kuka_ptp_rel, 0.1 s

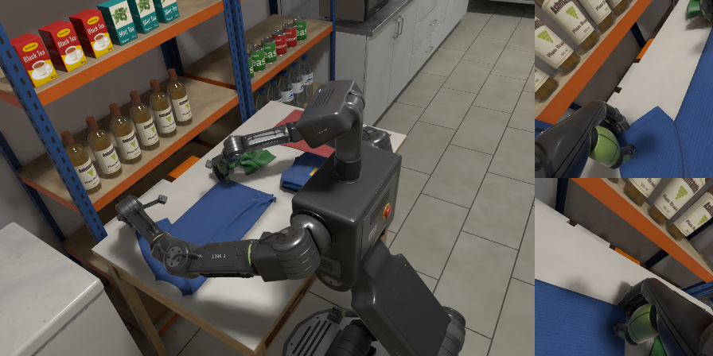R joints 72 28 -80 79 40 -74 70, 623 -154 836, -1 -1 -100, 97 -26 -1, 24, tips 14 27 124, 21 66 126, 3 66 125, -13 67 122, -27 69 109. L joints 68 20 -53 43 67 -57 -19, 699 191 836, 1 -1 -100, -86 51 -1, 27, tips 15 -25 124, 21 -67 126, 5 -67 125, -13 -68 122, -28 -70 109. Torso joints 373. Base. Camera -316 721 1872, 49 -59 -64, -82 -57 -10

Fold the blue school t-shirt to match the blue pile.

R: PTP_REL {A1 -0.11, A2 0.12, A3 -0.02, A4 0.47, A5 -0.15, A6 -0.20, A7 0.29}
R: GRIP(13.6)
L: PTP_REL {A1 -0.20, A2 0.38, A3 0.01, A4 0.68, A5 -0.05, A6 -0.12, A7 0.28}
L: GRIP(17.2)
L: SET_index({index_x -0.1, index_y 1.3, index_z 0.2})
